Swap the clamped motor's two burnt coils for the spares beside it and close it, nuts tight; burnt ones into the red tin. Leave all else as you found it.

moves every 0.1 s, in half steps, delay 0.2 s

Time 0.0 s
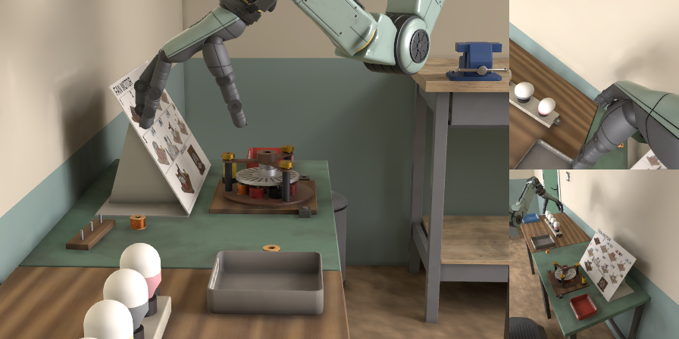C514 R478560557500600500400500504115t519487648i527625649m505626650r484626645e561540618

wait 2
Ri501500500m501500500r500488501
Ri502500500m502500500r500451492
Ri503500500m502500500r502430465
Rm502500500r503442438
Rr503474446
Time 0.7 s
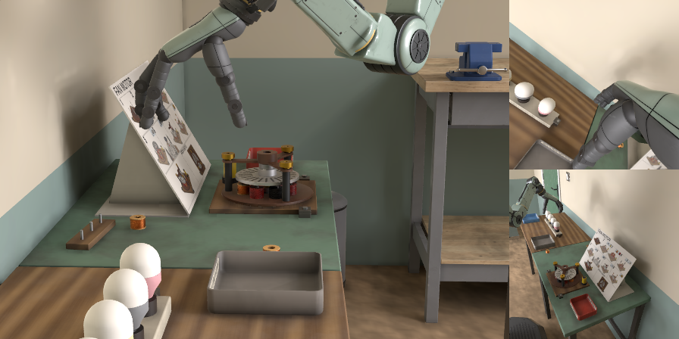C514 R478560557500600500400500504115t519487648i529625649m507626650r483590642e561540618

hold
Rr500500492
hold
B495500500
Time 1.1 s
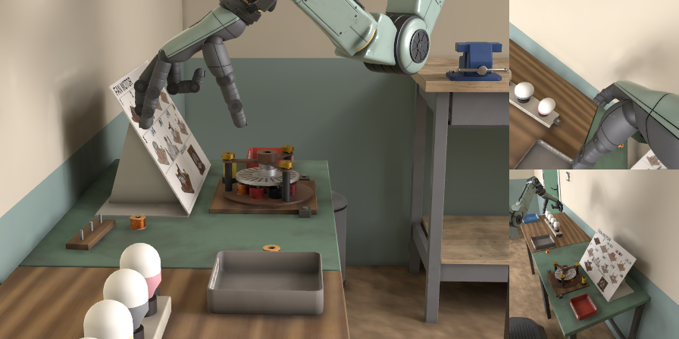C514 R478560557500600500400500504115t519487647i530625649m508626650r486548581e561540618

B484500500
B470500500
B460500501
B456500501
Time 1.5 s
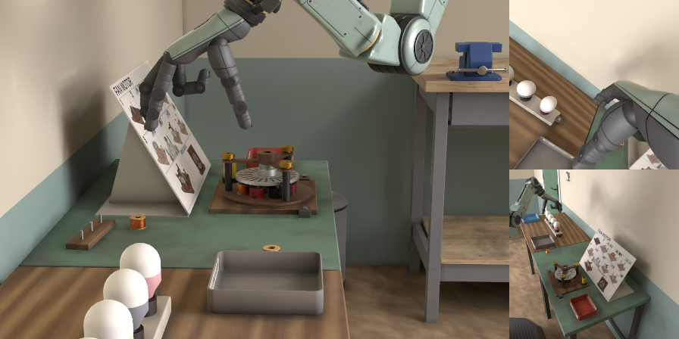C514 R481561557501600500400501504115t519487647i530625649m508626650r486548580e564540618

B459500501
R496502501 B469500500
B484500500
hold
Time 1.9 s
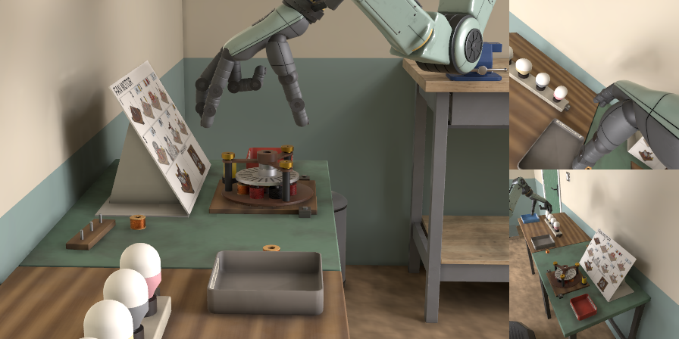C514 R502560556500600500400500504115t519487647i530625649m508626650r486548580e583540617

hold
hold
hold
hold
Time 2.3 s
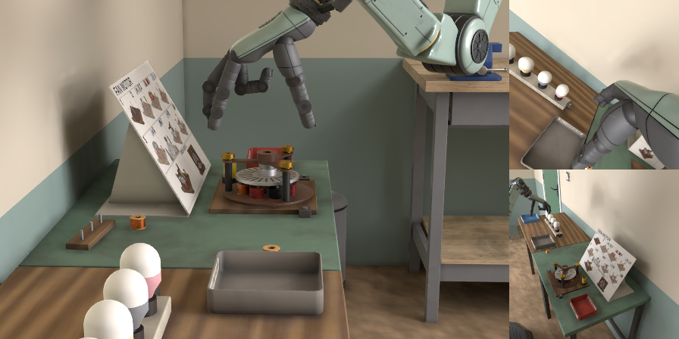C514 R503561556500600500400500504115t519487647i530625649m508626650r486548580e587540617

hold
hold
R497502505i500499500
R501504522500506500500t500504501i500494501m500496500
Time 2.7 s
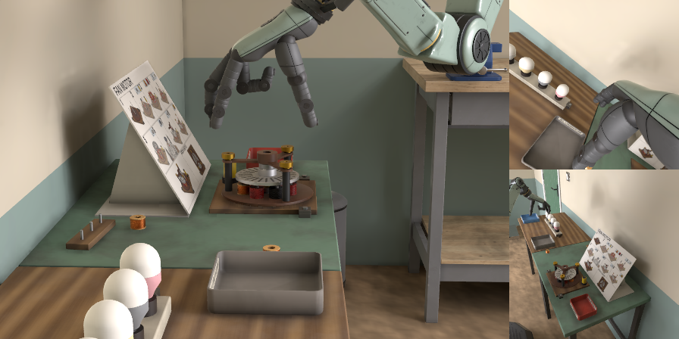C514 R504560556500600500400500504115t519487647i530625649m508626650r486548580e587540617

R504508546500514500500t500507501i500491501m500493500
R503514579500524500500t500509501i500489500m500490500
R503518606500532500500t500510500i500490500m500490500
R503522624500536500500t500510500i500490500m500489500
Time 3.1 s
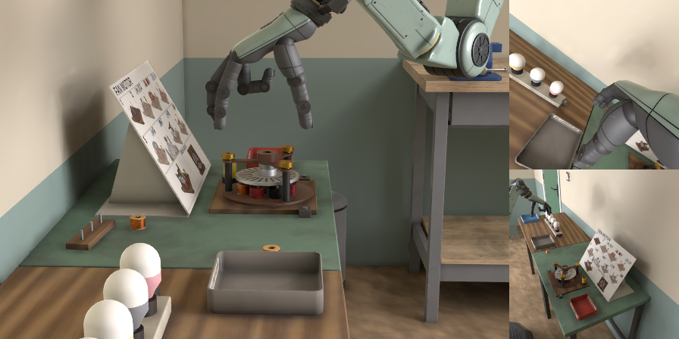C514 R504562563500600500401500511106t520493649i530617650m508620650r486548580e588542619

R502524633502540500500t500510500i500490500m500489500
R503526635502542500500t500510500i500489500m500489500
R502526633502540500500t500511500i500490500m500490500
R503524635502540500500t500511500i500490500m500490500
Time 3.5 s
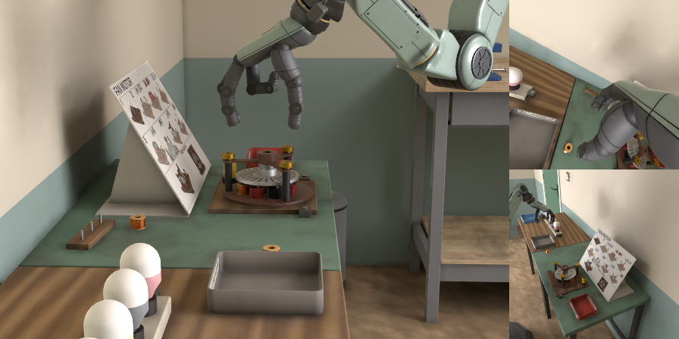C514 R504567591500600499408500539080t520505649i530603650m508606650r486548580e592549631

R503524635502540498500t500510500i500489500m500489500
R503524635502540500500t500510500i500489500m500489500
R503526636502542500500t500509500i500495500m500494500
R503526635502542500500t500508500i500497500m500495500
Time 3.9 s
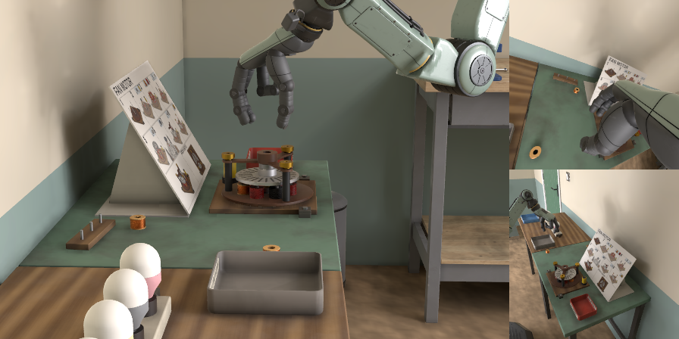C514 R505572621500600499424501565053t520519649i530589650m508592650r486548580e596554642

R503524635502540500500t500503500m500496500
R503524635502540500500t500499500m500499500
R503524635502542500500t500508499i500495499m500496499r500501498
R504522628504540499500t500501500i501500500m500499500r500500499
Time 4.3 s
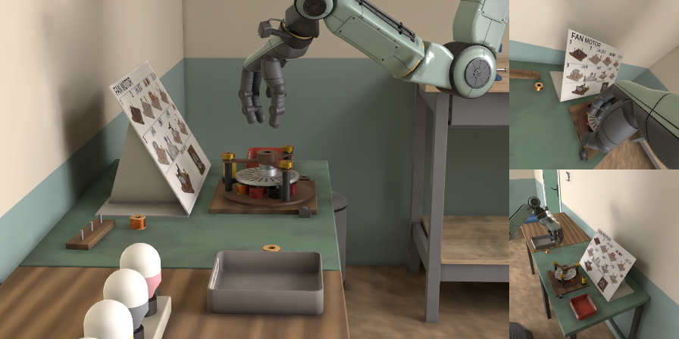C514 R506577650500600499447501585039t520526649i530585650m508585650r486548580e599556651

R503520616504534499500t500505499i500498499m500497499
R501516588502526500500t500498500i500502500m500501500r500500501
R501512559502518500500
R501504531502510502500
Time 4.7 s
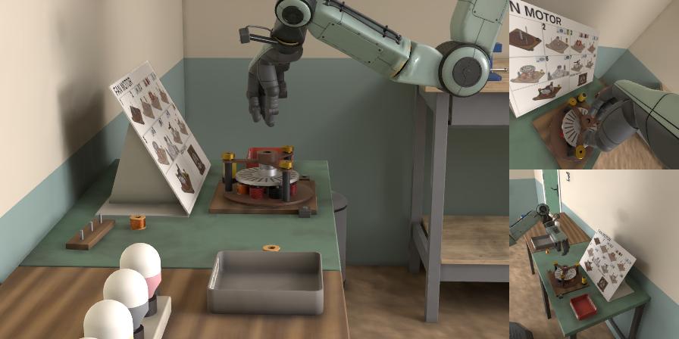C514 R506582677500600499473501596033t520530648i531582649m508583649r487548579e599556658

hold
R500500500
hold
hold
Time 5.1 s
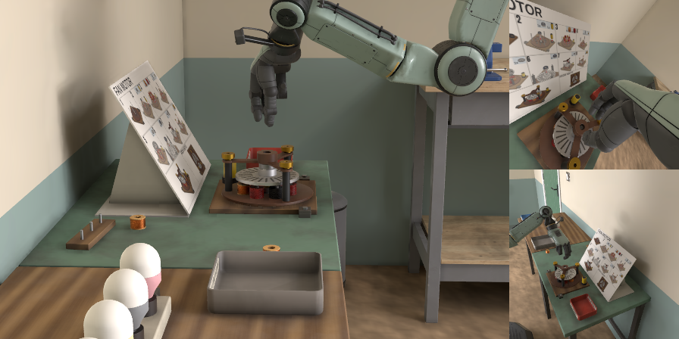C514 R507583683500600500479500598036t520529648i531584650m508584649r486549580e598556660

hold
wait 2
R480504504500512500500
R459512509500526500500
R447516512500534500500
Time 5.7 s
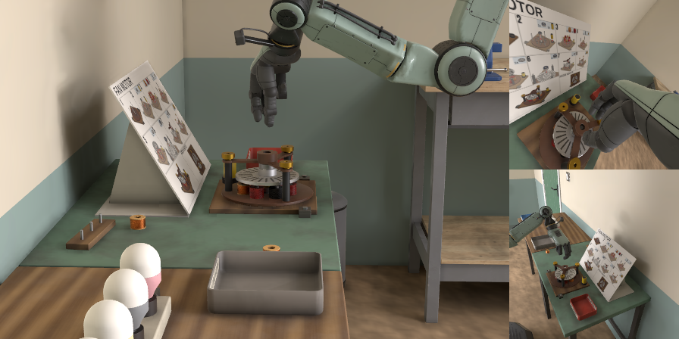C514 R507583683500600500479500598036t520529648i531584650m508584649r486549580e598556660

R443518512500538500500
R444518514500540500500
R452516513500542500500
R465518510500546500500
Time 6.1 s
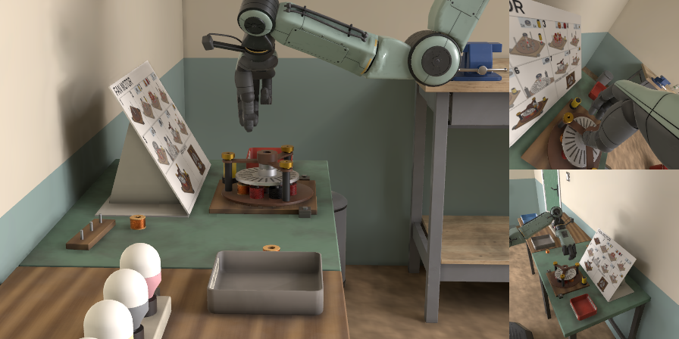C514 R496587685500600500503500600036t520528648i531584650m508584649r486549580e583550659

R477520509500548500500
R482522510500550500500
R489518506500546502500
R497514505500538502500
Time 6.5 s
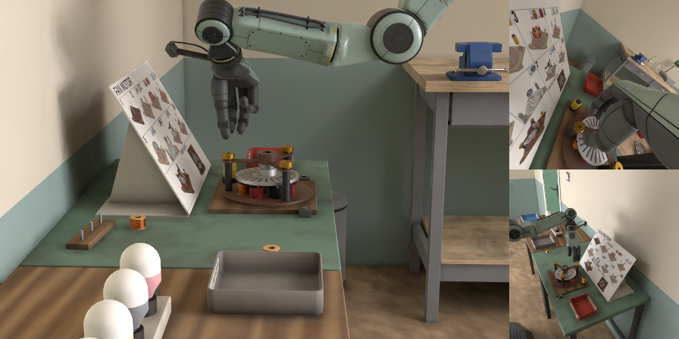C514 R488591688500600500538500593036t520528648i531584650m508584649r486549580e566539660

R501510504500522500500
hold
hold
R500500500498500500500
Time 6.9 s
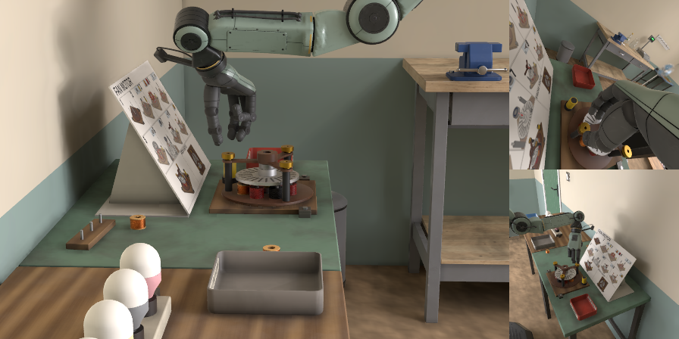C514 R486595689500600501562500578036t520528648i531584650m508584649r486549580e556531662

hold
R500500500500500500500
hold
hold
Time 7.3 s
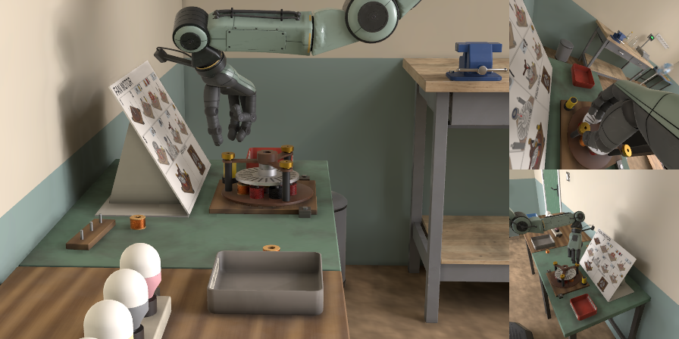C514 R486595689500600500562500578036t520528648i531584650m508584649r486549580e556531662

R500520500
R500538500
R502538500
R500530500
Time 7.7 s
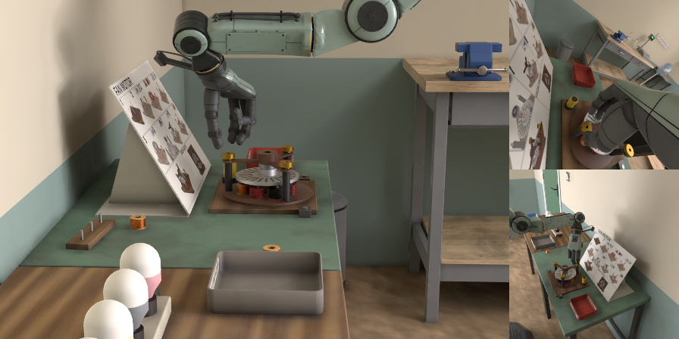C514 R486598689500600500562500578036t520528648i531584650m508584649r486549580e556531662

R500516500
hold
hold
hold
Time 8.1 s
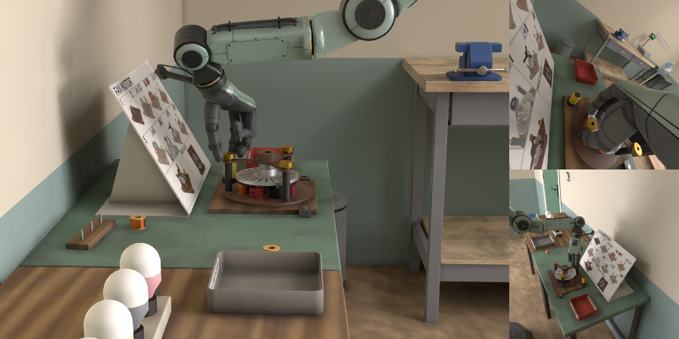C514 R486603689500600500562500578036t520528648i531584650m508584649r486549580e555530662

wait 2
Rt500503500i500498500m500498500
Rt500504500i500496500m500496500
Rt500504500
Rt500503500i500496500m500496500
Rt500503500i500496500m500496500
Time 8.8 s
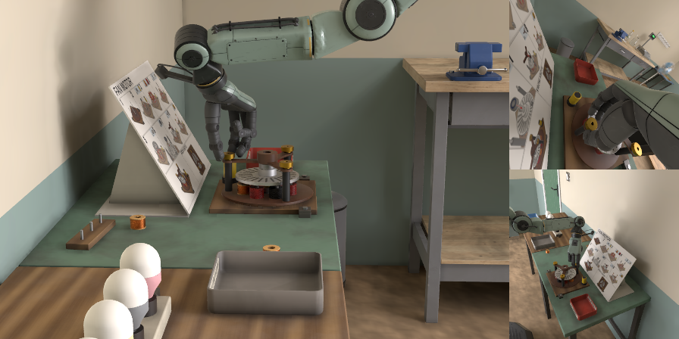C514 R486603689500600500562500578030t520531648i531581650m508582649r486549580e555530662

Rt500503500i500496500m500496500
Rt499503500i500496500m500496500
Rt499498500i500496500m500496500
Ri500501500m500496500
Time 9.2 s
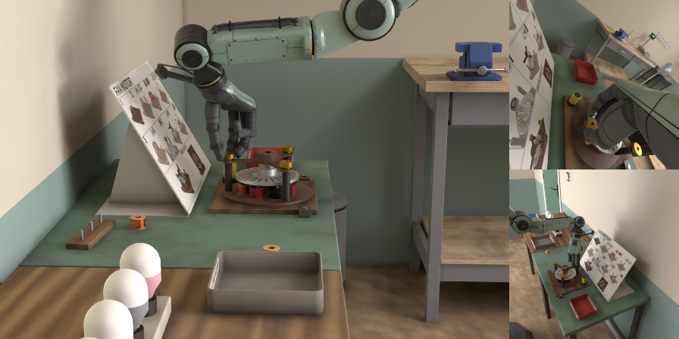C514 R486603689500600500562500578023t520534649i531576650m508577649r486549580e555530662

Rt500505499i500498499m500499499
Rt502518496i499493498m500494497r500500497
Rt502524493i499489497m500491496r500500496
Rt502518495i499492498m500492497
Rt502520494i498490497m499491496r500500497
R500500502500486500500r500500497
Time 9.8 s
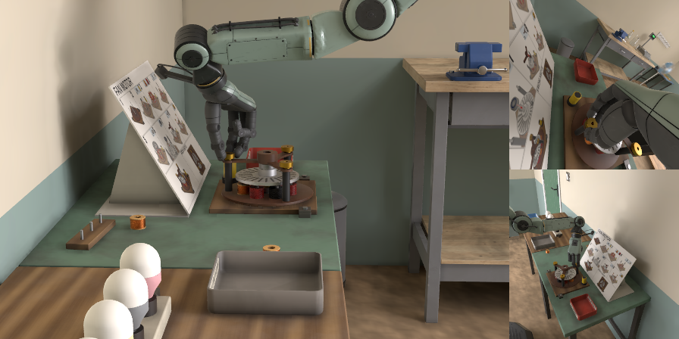C514 R486603689500600500562500578018t519537648i531574650m508574649r486549577e555530662

R500500502500460500500r500500497
R502500500500442500500r500501497
R502500500500432500500t502523492i498489496m500490496r500501497
R500500502500424502500t502526490i498487495m500489495r500501497
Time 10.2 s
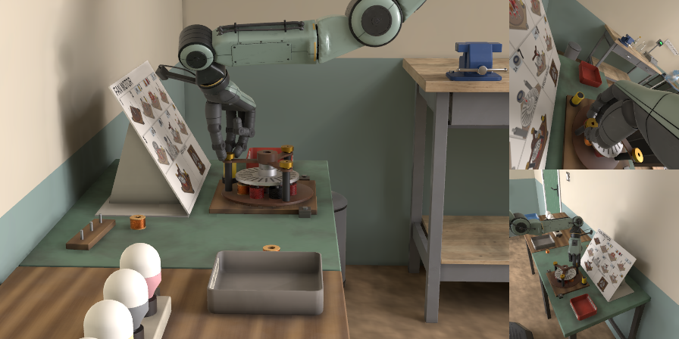C514 R486603689500600500550500586017t520537648i531573649m507574649r486549573e560534661

R500500502500420502500t502528489i498486495m500488495r500501497
R500500502500420502500r500501497
R500500502500432502500r500501498
R500498502500464502500t501528489r500501499
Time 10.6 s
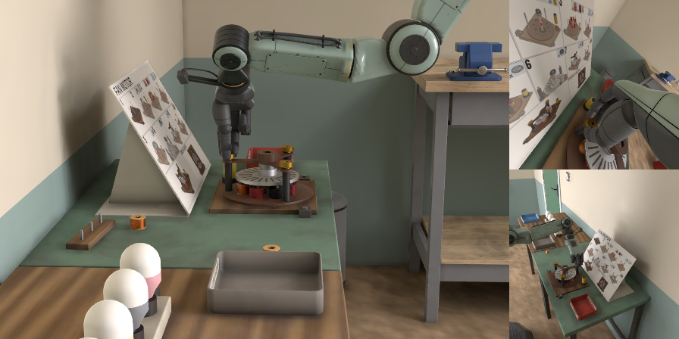C514 R486603689500600500496500600016t521538648i531573649m507573648r486550570e578547661

hold
R498500502500500500500
Rt499527490
Rt499517494i498492497m500493497
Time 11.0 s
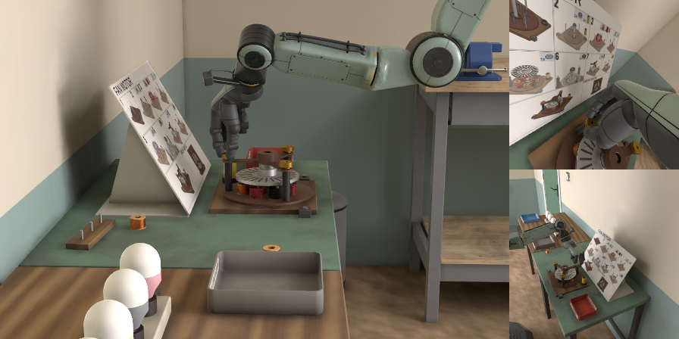C514 R486603689500600500465500594016t522538648i531573649m507572649r486551568e587552662

Rt500503500i500498500m500499500
Rt500499500i500501500m500501500
hold
Ri500501500m500501500
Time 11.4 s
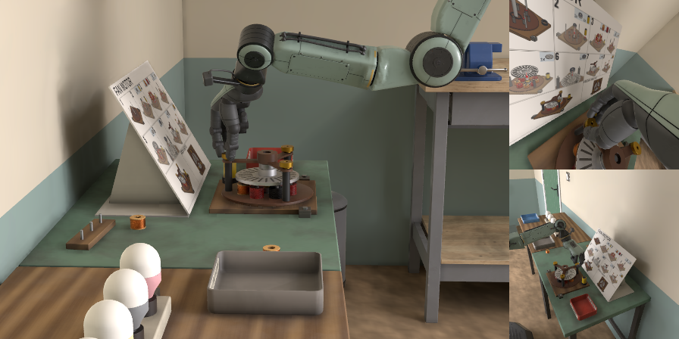C514 R486603689500600500465500594018t522536649i531574650m507573649r486551567e587552662

Rt500501500i500501500m500501500
Rt500498499i500504500m500505500
Rt499495499i500507500m500509500r500498505
Rt498494500m501507501r500499506
Rt498497501r500499506
R495500497500508500500r500499506
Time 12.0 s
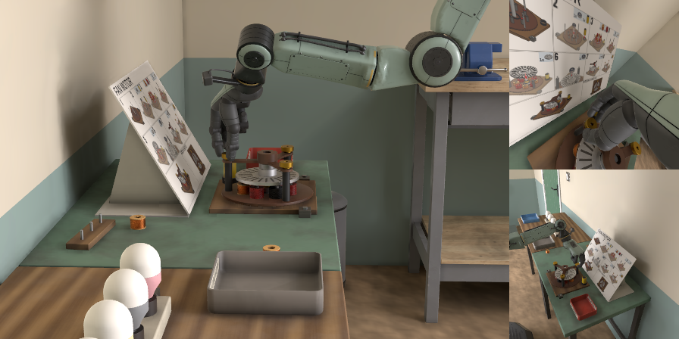C514 R486603689500600500465500594027t522532648i531579650m507579649r486551569e587552662

R483502489500530500500r500499506
R472500484500548500500r500499504
R468500485500554500500
R476500503500542500500r500500501
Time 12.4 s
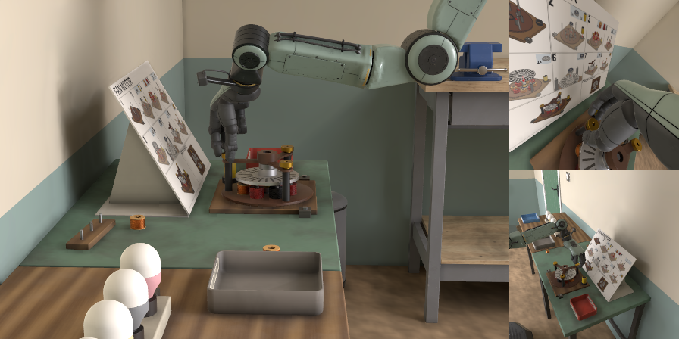C514 R485603688500600500475500597034t520529649i531582650m508582650r487549577e582550661

R492498537500520500500
R524498544
R560498524
R578500499
